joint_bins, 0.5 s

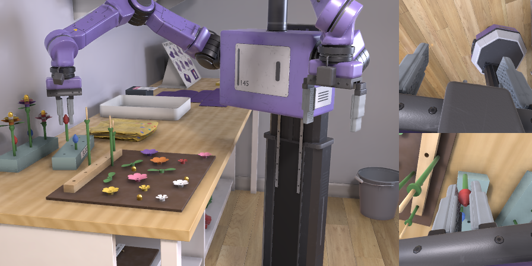R joints 131 32 23 73 115 80 -72, 597 -349 163, 1 0 -100, 87 -50 1, 17. L joints 155 -13 -36 103 49 -78 -20, 455 402 254, 0 0 -100, 0 -100 0, 94. Torso joints 711. Base. Camera 1353 845 484, -72 -64 -26, -67 74 0

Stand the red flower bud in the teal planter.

181 170 83 166 110 125 108 37 128 128 128 128 128 128 128 255 128 128 128 128
